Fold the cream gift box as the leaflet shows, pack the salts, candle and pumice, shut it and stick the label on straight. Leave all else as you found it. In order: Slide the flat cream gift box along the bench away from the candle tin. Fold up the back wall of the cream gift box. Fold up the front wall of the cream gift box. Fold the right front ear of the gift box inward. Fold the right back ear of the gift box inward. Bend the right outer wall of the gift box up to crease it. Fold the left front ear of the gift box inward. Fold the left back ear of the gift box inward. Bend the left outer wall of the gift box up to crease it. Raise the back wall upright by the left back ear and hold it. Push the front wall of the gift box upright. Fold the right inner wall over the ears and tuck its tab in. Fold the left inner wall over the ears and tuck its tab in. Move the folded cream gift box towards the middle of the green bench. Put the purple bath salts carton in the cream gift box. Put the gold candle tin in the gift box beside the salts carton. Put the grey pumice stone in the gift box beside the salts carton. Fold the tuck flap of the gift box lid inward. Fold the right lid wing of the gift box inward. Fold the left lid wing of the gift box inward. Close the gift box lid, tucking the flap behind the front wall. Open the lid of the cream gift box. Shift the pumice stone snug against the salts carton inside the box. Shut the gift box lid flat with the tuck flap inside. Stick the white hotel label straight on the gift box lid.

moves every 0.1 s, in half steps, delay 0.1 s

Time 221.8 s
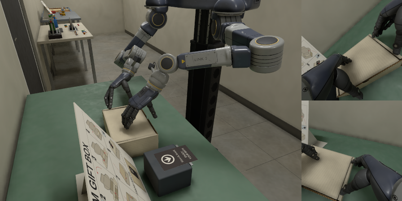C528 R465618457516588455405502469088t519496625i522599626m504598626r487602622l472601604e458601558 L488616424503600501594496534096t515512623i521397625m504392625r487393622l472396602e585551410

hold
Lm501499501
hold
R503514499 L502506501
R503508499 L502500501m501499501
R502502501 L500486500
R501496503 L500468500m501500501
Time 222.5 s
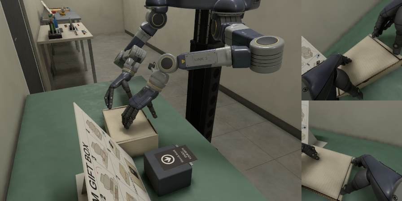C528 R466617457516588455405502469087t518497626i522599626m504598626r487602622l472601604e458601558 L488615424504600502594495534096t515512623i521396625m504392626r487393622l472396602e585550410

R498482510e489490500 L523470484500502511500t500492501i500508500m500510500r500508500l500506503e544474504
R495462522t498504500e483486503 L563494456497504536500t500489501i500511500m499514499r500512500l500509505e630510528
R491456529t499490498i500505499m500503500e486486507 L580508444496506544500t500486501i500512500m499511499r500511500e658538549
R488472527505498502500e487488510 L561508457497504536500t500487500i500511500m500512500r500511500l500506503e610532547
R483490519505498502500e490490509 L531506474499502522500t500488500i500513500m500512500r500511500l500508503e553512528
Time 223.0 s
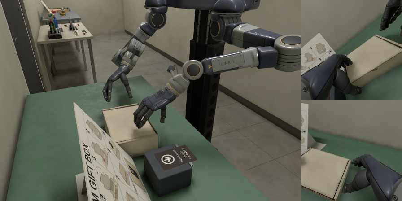C528 R464610462516589456405502469087t515498626i521599626m504600626r487602622l472601604e455599558 L499613414481598500593518531077t515499624i521409625m504405625r487406622l472404607e607552416

R485500509504500502500e496494505 Lt500488500i500511500m500512500r500511500l500510502
R494502504e500498500 L498502499t500495500i500505500m500510500r500510500l500508501
Lt500496500i500503500m500505500r500505500l500505500
Lt500497500m500503500r500503500l500504500
Lt500493500i500505500
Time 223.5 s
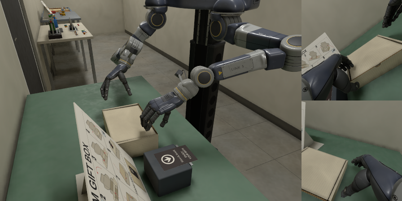C528 R461610463515590459405502469094t515493624i521601626m504601626r487602622l472601604e454598560 L500614412475597500592524530050t515486624i521421625m504421625r488420622l472416609e614553420

R508500497498500499500 L494496508500500496500t500496500i500502500m500499500r500499500l500501500
R517502486495500498500 L482490520499498488500t501500500m500498500r500499500l500498500
R510502491 L490492513499498493500t500502500i500498500m500501500r500501500l500501500
R491498509502500501500 L510500493499500508500t500502500i500498500
R482494520505500502500 L527506479499502517500
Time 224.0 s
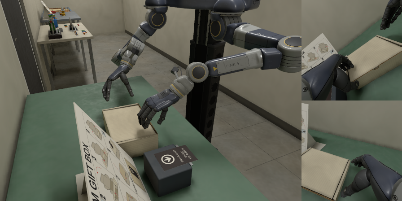C528 R463610462516589457405502469094t515493624i521601626m504601626r487602622l472601604e455599558 L499613414479598499593521531046t515484624i521423625m504421625r488420622l473418609e611553418

R479492523507500503500 L530506476500504520500
R474492523507498503500e486486516 L528506476497504521500
R472494523507498503500e486486518 L525510478497504521500
R471496526509498504500e488488517 L531510470498502523500t500495500i500505500m500505500r500505500l500505500e454366475
R462494536511498505500e488486523 L544508450496500529500e461404485
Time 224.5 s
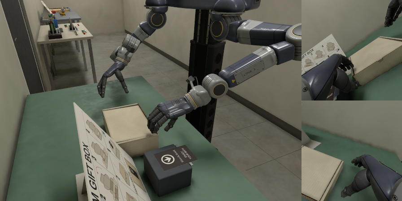C528 R457609467513592464405501468094t515493624i521601626m504601626r487602622l472601604e453596562 L506615407460592498588539528046t515484624i521423625m504422625r488421622l473420609e618544422

R455494541513498506500e487484529 L551508450497504536500i500505500m500505500r500505500l500505500e499488502
R451494546515498507500e486482531 L557512451497506540500t500497500m500501500r500504500l500503500e530550511
R442492555518496508500e485476539 L574516443496508549500t501485497i500508499m500504499e548596524
R429492565523496508500e484470545 L592518436496508557500t500496500i500503500m500501500e551632538
R426494568523496508500e486470546 L602518449495508559500t500488497i500507498m500505499e539648550
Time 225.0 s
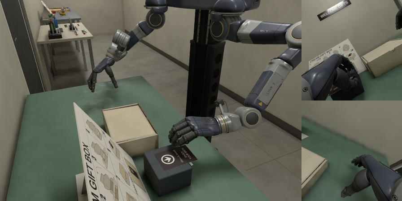C528 R442607481508597478406500465094t515492624i521601626m504601626r487602622l472601604e449591571 L522618391428570498568570522026t516472623i521432625m504429625r488429622l473426609e620543423

R429496567522496510500e489472545 L603516465494508557500t499507501i500497500m500500501e514644552
R426498568522496510500e491470544 L572510482496504538500e497598536
R426498568523496508500e494470543 L527502494498502514500i500495501e494540513
R449500550516498507500 L500496500m500499500e496508500
R480500520
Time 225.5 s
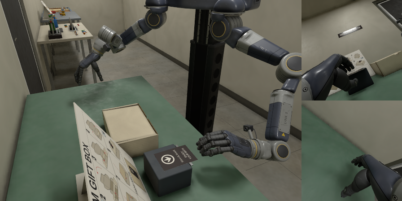C528 R421606499501600499408500462094t515493624i521601626m504601626r487602622l472601604e446583583 L539620384409542500541590517032t515477624i521430625m504430626r488429622l473426609e625571433

R498500504
R502498501500500500500
hold
hold
hold
R502500501
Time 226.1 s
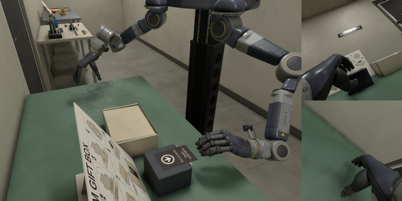C528 R420607500500600500408500462094t515493624i521601626m504601626r487602622l472601604e446582585 L539620384409542500541589517033t515477624i521429625m504429625r488429622l473426609e624571433

L501496503
R500500500
hold
hold
R501500503 L486498498t500499500i500501500m500501500r500501500l500501500
L472498494t500496500r500502500l500502500
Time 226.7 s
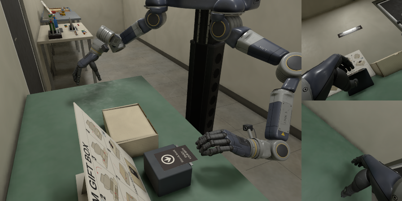C528 R420607500500600500408500462094t515493624i521601626m504601626r487602622l472601604e446582584 L539619384409542500541589517033t515477624i521429625m504429625r488429622l473426609e624571433

L466498493t500498500i500502500m500502500l500502500
L466498493t500496500r500502500l500503500
L468498494t500499500i500502500m500502500l500502500
L469498495t500496500
L482498496t500501500
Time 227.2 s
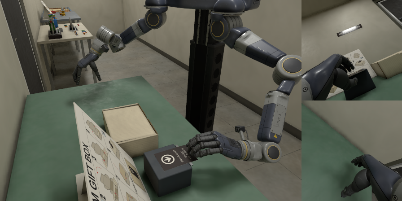C528 R420607500500600500408500462094t515493624i521601626m504601626r487602622l472601604e446582584 L529619382409542500542589517027t515474624i521432625m504432625r488432622l473429609e619573430

hold
hold
Lt500496500i500503500m500504500r500505500l500504500
Li500504500m500505500r500506500l500505500
Lt500496500i500504500m500505500r500506500l500505500
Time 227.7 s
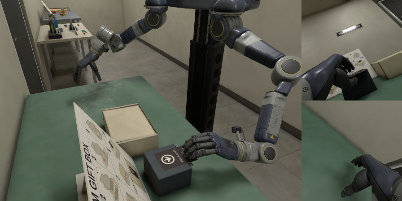C528 R420607500500600500408500462094t515493624i521601626m504601626r487602622l472601604e446582584 L528619381409542500541589517023t515472624i521434625m504434626r488434622l473432609e619573429

Lt500496500i500504500m500505500r500506500l500505500
Li500504500m500505500r500506500l500505500
Lt500496500i500504500m500505500r500506500l500505500
Lt500496500i500504500m500506500r500506500l500505500
Lt500496500i500504500m500506500r500506500l500505500
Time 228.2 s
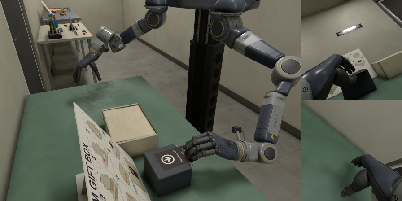C528 R420607500500600500408500462094t515493624i521601626m504601626r487602622l472601604e446582584 L528619381409542500541589517010t515466624i521440625m504442626r488444622l473440609e619573429

Lt500496500i500505500m500506500l500505500
Lt500499500i500505500r500501499l500505500
Lt500500499i500505500m500501499
Lt500497499i500501500m500502499r500503499l500504500
Lt501491498i500502499m500504499r500502499l500504500
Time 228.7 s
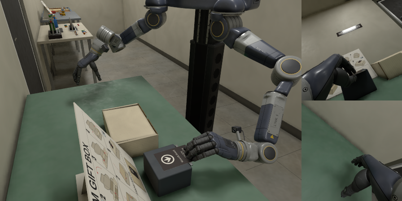C528 R420607500500600500408500462094t515493624i521601626m504601626r487602622l472601604e446582584 L528619381409542500541590516003t515465624i521447626m504447626r487446622l473447609e619573429

Lt501486496i500504498m500505498
Lt501485495i500505498m500507497r501504499
Lm501508496r501504498
Li499505498l500502499
Lt501488496r501504498
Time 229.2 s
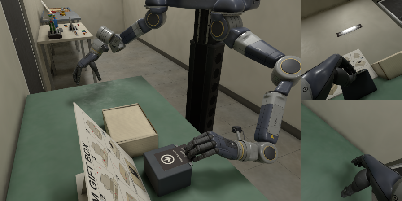C528 R420607500500600500408500462094t515493624i521601626m504601626r487602622l472601604e446582584 L528619381409542500541590516000t515461624i521449624m504447626r487446622l472450610e619573429

Lm500508496
L501498503i500504498r500503499l501500500
L508474506
L516446509500500500500e532460506
L526430511e540448509
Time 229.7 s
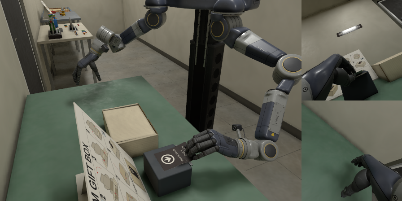C528 R420607499500600500408500462094t515493624i521601626m504601626r487602622l472601604e446582584 L529613382409542500541590516000t515459623i521448624m503449625r487449621l473451609e622569430

L526428511t501492497m501504498e538450513
L524430511e534452513
L515436515e529456513
L471454531e513478506
L424472547e495500496
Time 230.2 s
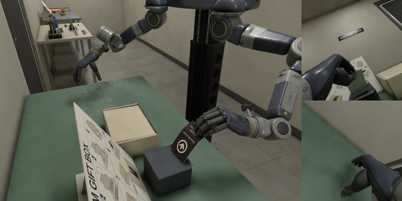C528 R420607500500600500408500462094t515493624i521601626m504601626r487602622l472601604e446582584 L531597386409542500541590516000t515460623i521448624m504449625r487449621l473451609e631557434

L407482561499502502500e485514489
L410484569
L415486573500502500500t501490497i499507497
L418488580
L421492583500502500500
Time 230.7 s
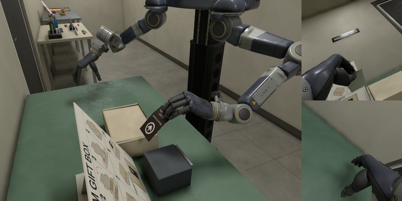C528 R420607500500600500408500462094t515493624i521601626m504601626r487602622l472601604e446582584 L508593403409542501541590516000t515460623i520448624m504449625r487449621l473451609e628562432

L424494582500502500500m500505498
L426498583500502500500
L423502584500502500500e456572506
L421506583500502500500
L427508575500502500500
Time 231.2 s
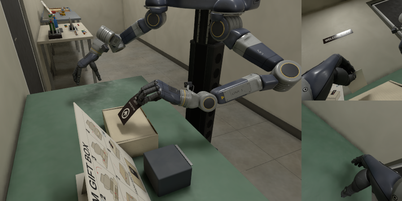C528 R420607500500600500408500462094t515493624i521601626m504601626r487602622l472601604e446582584 L486593425409542503542589515000t515460624i520448624m504450626r487449621l473451609e620579434

L457506547
L488502517
hold
hold
hold
